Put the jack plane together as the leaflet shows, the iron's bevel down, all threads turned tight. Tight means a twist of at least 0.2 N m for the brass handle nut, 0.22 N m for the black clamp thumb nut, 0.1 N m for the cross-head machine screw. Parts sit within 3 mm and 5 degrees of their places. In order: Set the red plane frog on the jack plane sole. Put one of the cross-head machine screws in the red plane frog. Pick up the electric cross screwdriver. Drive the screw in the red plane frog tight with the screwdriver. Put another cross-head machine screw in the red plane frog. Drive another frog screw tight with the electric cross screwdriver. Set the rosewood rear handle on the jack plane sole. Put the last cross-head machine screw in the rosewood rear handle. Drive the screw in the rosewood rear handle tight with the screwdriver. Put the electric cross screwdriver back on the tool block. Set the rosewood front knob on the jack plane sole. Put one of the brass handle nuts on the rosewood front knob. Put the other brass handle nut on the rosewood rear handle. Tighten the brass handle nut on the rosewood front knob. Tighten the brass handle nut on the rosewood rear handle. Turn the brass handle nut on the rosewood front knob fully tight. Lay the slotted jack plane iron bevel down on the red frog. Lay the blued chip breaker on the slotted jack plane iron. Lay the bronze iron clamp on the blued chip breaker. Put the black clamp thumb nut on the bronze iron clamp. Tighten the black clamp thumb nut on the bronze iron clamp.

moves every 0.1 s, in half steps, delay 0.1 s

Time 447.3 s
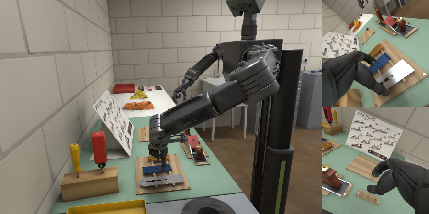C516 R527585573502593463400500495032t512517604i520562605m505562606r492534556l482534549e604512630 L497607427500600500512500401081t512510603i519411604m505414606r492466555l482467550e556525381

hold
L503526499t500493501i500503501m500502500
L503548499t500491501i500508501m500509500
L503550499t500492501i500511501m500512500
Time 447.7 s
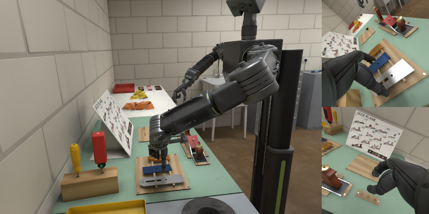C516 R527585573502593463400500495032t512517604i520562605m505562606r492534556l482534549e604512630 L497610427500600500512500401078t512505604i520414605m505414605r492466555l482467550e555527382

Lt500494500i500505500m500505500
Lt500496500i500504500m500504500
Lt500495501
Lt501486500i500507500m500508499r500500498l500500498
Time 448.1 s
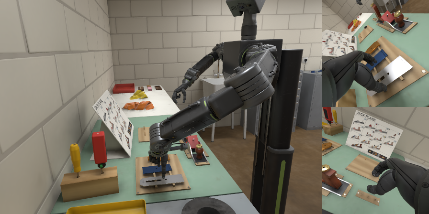C516 R527585573502593463400500495032t512517604i520562605m505562606r492534556l482534549e604512630 L497614427500600500512500401064t512498605i520422605m505422605r492466555l482467550e554529383

Lt500498500i501500500m501500500r500501500l500499500
Lt500493500i500503500m500503500r500500499l500500499
Lt500507500i500498500m500498501r500500501l500500501
Lm500499500
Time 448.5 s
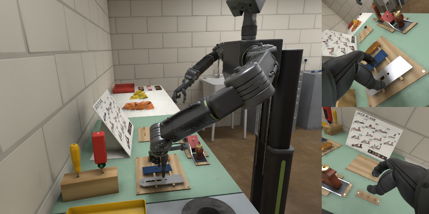C516 R527585573502593463400500495032t512517604i520562605m505562606r492534556l482534549e604512630 L497614427500600500512500401054t513492605i520425606m505425605r492466554l482467549e554529383

hold
hold
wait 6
L502508501
L500520500e490506508
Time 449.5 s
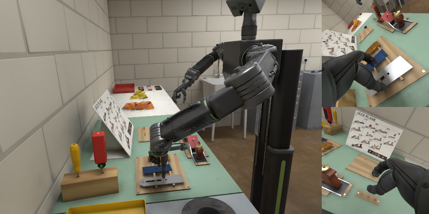C516 R527585573502593463400500495032t512517604i520562605m505562606r492534556l482534549e604512630 L497614427500600500512500401062t513498605i520423606m505423605r492466555l482467550e554529383

L500536500e484514513
L500546500e479520517
L502544501
L503538499
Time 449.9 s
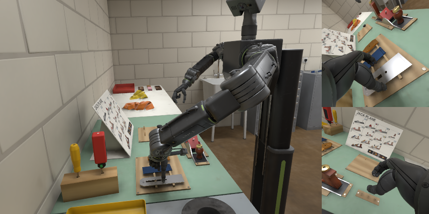C516 R527586573502593463400500495032t512517604i520562605m505562606r492534556l482534549e604512630 L497621427500600500512500401062t513498605i520423606m505423605r492466555l482467550e552531385

L503526499
L501518498
hold
L502504501
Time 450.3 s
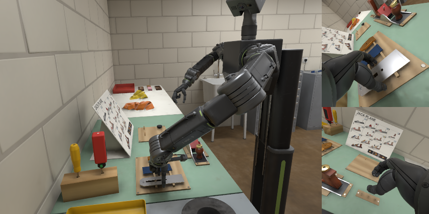C516 R527585573502593463400500495032t512517604i520562605m505562606r492534556l482534549e604512630 L497624427500600500512500401062t513498605i520423606m505423605r492466555l482467550e551534386

hold
hold
Lt500497500i500504500m500505500
hold
Li500504500m500505500
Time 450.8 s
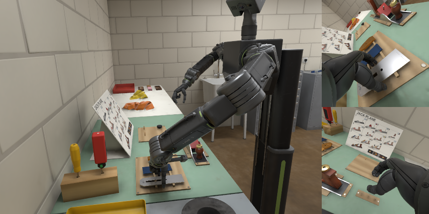C516 R527585573502593463400500495032t512517604i520562605m505562606r492534556l482534549e604512630 L497625427500600500512500401057t513496605i520426606m505427605r492466555l482467550e551534386

Lt500497500i500504500m500505500
Li500504500m500505500
Lt500497500i500504500m500505500
Lt500497500i500505500m500499500
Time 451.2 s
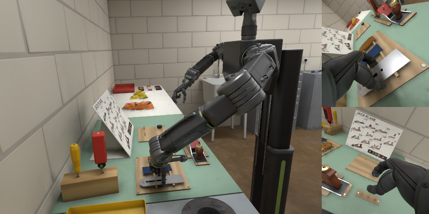C516 R527585573502593463400500495032t512517604i520562605m505562606r492534556l482534549e604512630 L497625427500600500512500401049t513493605i520431606m505432606r492466555l482467550e551534386

Lt500501500m500499500
Li500501500m500501500
Lt500493500i500503500m500506499
Lt500486499i500507499m500509498r500500498l500500498
Lt501481498i499509499m500510498l501500498
Lm500509498r500500497
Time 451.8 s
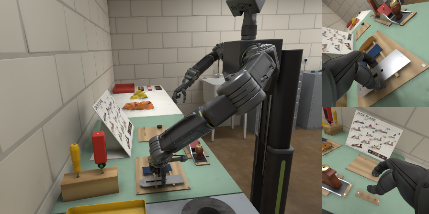C516 R527585573502593463400500495032t512517604i520562605m505562606r492534556l482534549e604512630 L497625427500600500512500401046t513492605i520433605m505433605r492466553l482467548e551534386

Lt501481498i499510499m500510498l501500498
Lr500500498
Lr500500498l500500498
Lr500500498l500500498
hold
Lt501481497r500500498l500500498
L503492499
L503484499500502500500
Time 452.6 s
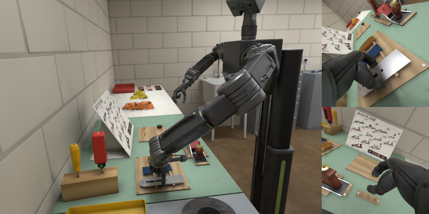C516 R527585573502593463400500495032t512517604i520562605m505562606r492534556l482534549e604512630 L497624427500600500512500401046t513492605i520433606m506433605r492466549l482467544e551534386

L507462507501506503500r500499499l500499499
L512442518501510506500
L520422531500518510500
L527408543501526513500
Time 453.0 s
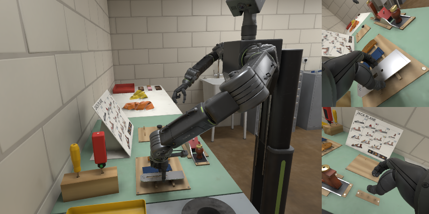C516 R527585573502593463400500494032t512517604i520562605m505562606r492534556l482534549e604512630 L498617429498600500508500400046t513492605i520433606m506433605r492466548l482466543e553530383

L534408553504532515500r499499499l500499499
L537416559506536516500e520468485
L541436564509540518500e514480490
L541452567512542518500e505488496
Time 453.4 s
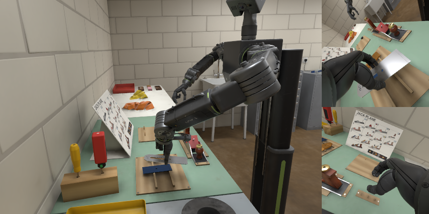C516 R527585573502593463400500494032t512517604i520562605m505562606r492534556l482534549e604512630 L503604438489599504489502401046t513492605i520433606m506433605r491465547l482465543e557524380

L544466569514544519500e500498500
L545472572515546517500e492500504
L547476573515546520500
L547476573515546520500
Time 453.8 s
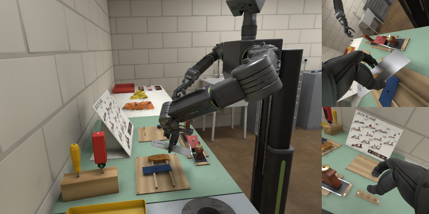C516 R527585573502593463400500495032t512517604i520562605m505562606r492534556l482534549e604512630 L509599450481597514465507407046t513492605i520433606m506433605r491465547l482465543e557524381

L547478573515546520500
L545478572514546519500
L545478572515546517500
L545478572516546519500
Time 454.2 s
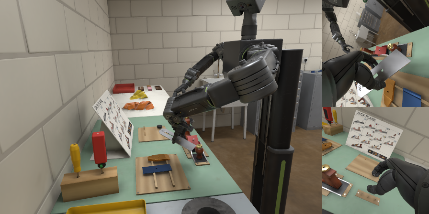C516 R527585573502593463400500495032t512517604i520562605m505562606r492534556l482534549e604512630 L516596462475593527442508419046t513492605i520433606m506433605r491465547l482465543e555525382

L545480572516546519500e468510522
L542484573517544517500e464510524
L542490573519544515500e461516529
L542496573521544512500e457520534
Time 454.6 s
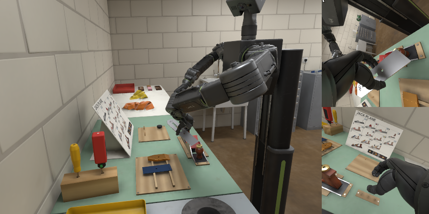C516 R527586573502593463400500495032t512517604i520562605m505562606r492534556l482534549e604512630 L522593474475587542423508437046t513492605i520433606m506433605r491465547l482465543e549527386

L543502571522546510500
L542508570522546508500
L542510570523546506500
L541512572523546506500
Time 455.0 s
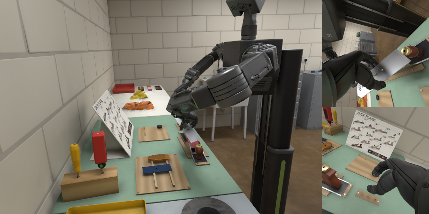C516 R527585573502593463400500495032t512517604i520562605m505562606r492534556l482534549e604512630 L529594486484581557409510460046t513492605i520433606m506433605r491465547l482465543e542532392

L540512569525544505500
L537514567523542506500
L530524552518532505500e469538552
L521534536512522504500e478532543
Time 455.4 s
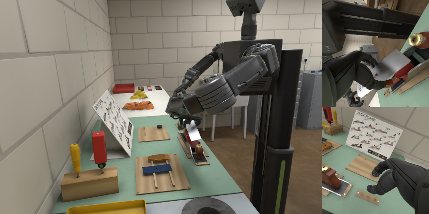C516 R527586573502593463400500495032t512517604i520562605m505562606r492534556l482534549e604512630 L535596497496573569402511483046t513492605i520433606m506433605r491465547l482465543e536539401

L515536517506512502500
L508530506
L506520499502502501500
hold
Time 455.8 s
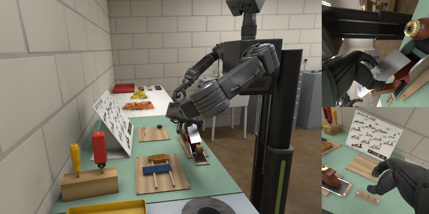C516 R527586573502593463400500495032t512517604i520562605m505562606r492534556l482534549e604512630 L537602500500571571401511489046t513492605i520433606m506433605r491465547l482465543e535543404

L501502498
hold
hold
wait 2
L500502500499500502500
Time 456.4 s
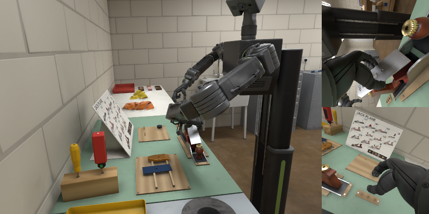C516 R527586573502593463400500495032t512517604i520562605m505562606r492534556l482534549e604512630 L536602500500570571401511489046t513492605i520433606m506433605r491465547l482465543e535543404

L499506502
L499510502
L500510500
L499510497
L499508494501500503500
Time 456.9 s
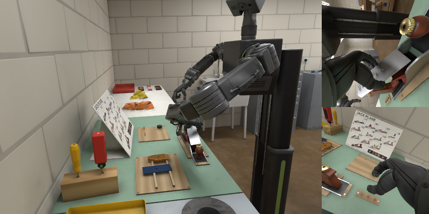C516 R527586573502593463400500495032t512517604i520562605m505562606r492534556l482534549e604512630 L536604501499571571401510489046t513492605i520433606m506433605r491465547l482465543e535544405

L501510491499500504500
L505512489500500507500
L510516485499500509500
L512518482499500512500
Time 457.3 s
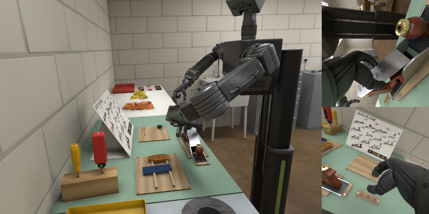C516 R527586573502593463400500495032t512517604i520562605m505562606r492534556l482534549e604512630 L536606499498571571401508489046t514492605i520433606m506433605r491465547l482465543e536544404

L512518482499500512500
L512518482499500512500
L510514482499500509500
L508510488498500506500
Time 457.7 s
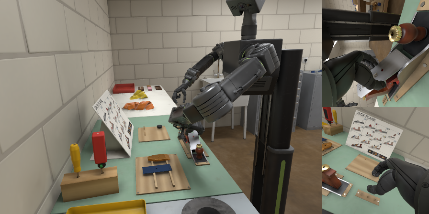C516 R527586573502593463400500495032t512517604i520562605m505562606r492534556l482534549e604512630 L537609497493571570401502489046t514492605i520433606m506433605r491465547l482465543e537545402

L506504492
hold
hold
hold
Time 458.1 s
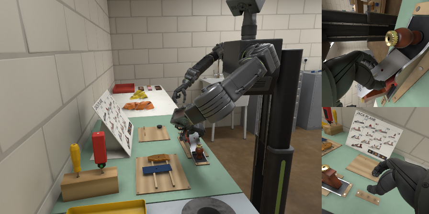C516 R527586573502593463400500494032t512517604i520562605m505562606r492534556l482534549e604512630 L538610496492571570401500489046t514492605i520433606m506433605r491465547l482465543e538544402

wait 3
L502502501502500501500
L502504504e494498505
L501506506
L501506506
L501504506
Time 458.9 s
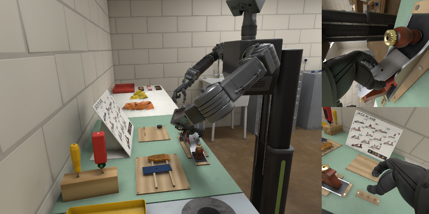C516 R527586573502593463400500495032t512517604i520562605m505562606r492534556l482534549e604512630 L538611496492571570401499489046t514492605i520433606m506433605r491465547l482465543e537544403

L502504504
hold
hold
hold
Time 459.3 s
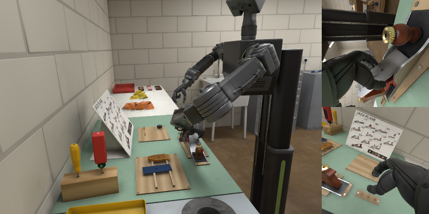C516 R527586573502593463400500495032t512517604i520562605m505562606r492534556l482534549e604512630 L538612497492571570401499489046t514492605i520433606m506433605r491465547l482465543e537545403

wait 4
L502500501
L501502503t499481497i500509498m499509498r500499499
L501506506
L500508510
L499510512500502500500
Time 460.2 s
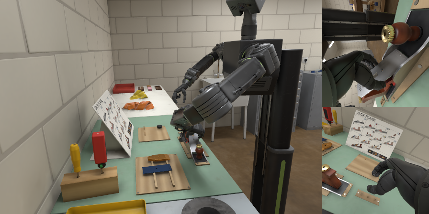C516 R527586573502593463400500495032t512517604i520562605m505562606r492534556l482534549e604512630 L538612498492571570401499489046t513492604i521434605m505433605r491464547l482465542e536546404

L501512513
L500510510
L500508507
hold
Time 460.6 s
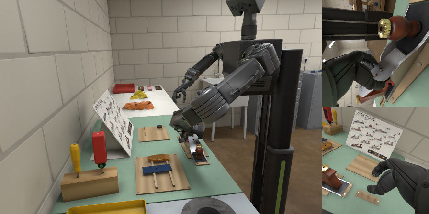C516 R527586573502593463400500495032t512517604i520562605m505562606r492534556l482534549e604512630 L537614500492571570401500490046t513492604i521433605m505433605r491464547l482465542e535547407

hold
hold
Lt501486499i499507500m500507499
Lt500495500i500502500m500503500
L503498499t500501500i500499500m500499500
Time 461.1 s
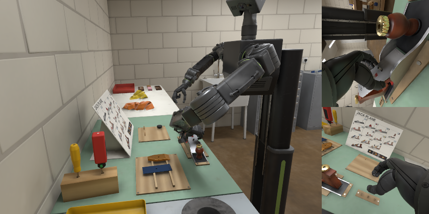C516 R527586573502593463400500495032t512517604i520562605m505562606r492534556l482534549e604512630 L537615500492571570401500490046t513492604i521433605m505433605r491464547l482465542e535548407

Lt500501500i500499500m500499500
Lt500502500i500498500m500498500
L502498497t500502500i500498500m500498500
L503492492t499505500i500494500m500494500r500501501l500500501
